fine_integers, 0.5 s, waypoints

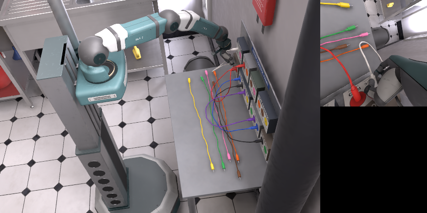R 681 298 108, 49 -42 -76, -15 82 -55, 0, tips 23 37 104, 19 59 108, 7 44 67. Camera 326 -975 1359, -4 64 -76, 99 -9 -13
68057,29829,10826,-4025,25602,-7185,0,2281,3747,10423,1887,5922,10815,662,4394,6657

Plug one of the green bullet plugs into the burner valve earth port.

65458,30822,12556,-4409,25475,-7029,878,1731,3021,10598,1758,6340,10750,662,4294,7357
